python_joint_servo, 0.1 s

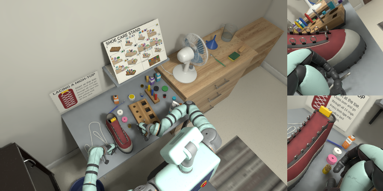R joints 65 40 -64 130 62 -114 138, 449 -21 144, 11 26 -96, 99 -6 10, 5, tips 15 27 90, 15 52 91, 5 36 62. L joints 43 56 -45 95 117 -67 -24, 476 175 31, -15 -12 -98, -30 95 -7, 0, tips 15 -31 90, 16 -44 92, 5 -37 56. Torso joints 233. Base. Camera -18 365 1505, 42 -36 -83, -62 -78 3
right.servo_j([1.138, 0.698, -1.121, 2.271, 1.083, -1.984, 2.405])
right.gripper.move(0.005)
right.move_thumb(0.015, 0.027, 0.090)
right.move_index(0.015, 0.052, 0.091)
right.move_middle(0.005, 0.036, 0.062)
left.servo_j([0.756, 0.984, -0.791, 1.662, 2.034, -1.162, -0.412])
left.gripper.move(0.000)
left.move_thumb(0.015, -0.031, 0.090)
left.move_index(0.016, -0.044, 0.092)
left.move_middle(0.005, -0.037, 0.056)
torso.move(0.233)
base.move(0.000, 0.000, 0.000)

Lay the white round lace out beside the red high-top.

right.move_thumb(0.015, 0.026, 0.090)
right.move_index(0.015, 0.053, 0.091)
right.move_middle(0.005, 0.037, 0.062)
left.servo_j([0.734, 1.038, -0.787, 1.762, 1.951, -1.058, -0.238])
left.move_thumb(0.015, -0.034, 0.089)
left.move_index(0.016, -0.041, 0.090)
